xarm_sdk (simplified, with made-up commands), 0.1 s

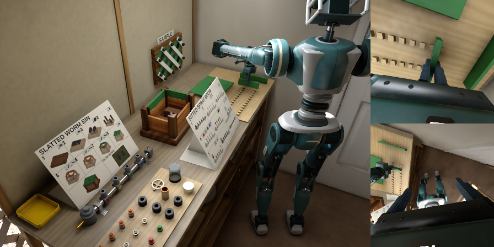R 404 -103 1332, 0 0 -100, 0 -100 0, 110. L 447 241 929, 0 0 -100, 87 -49 0, 11. Base. Camera -1241 632 1835, 80 1 -59, 1 -100 -1
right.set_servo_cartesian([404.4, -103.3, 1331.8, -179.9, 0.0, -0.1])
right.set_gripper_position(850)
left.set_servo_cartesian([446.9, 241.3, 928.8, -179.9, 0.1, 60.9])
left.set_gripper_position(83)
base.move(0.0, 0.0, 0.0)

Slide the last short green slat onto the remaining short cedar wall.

right.set_servo_cartesian([404.1, -103.0, 1331.9, -180.0, 0.0, -0.1])
left.set_servo_cartesian([431.7, 273.3, 945.8, -179.9, 0.2, 60.9])
left.set_gripper_position(0)
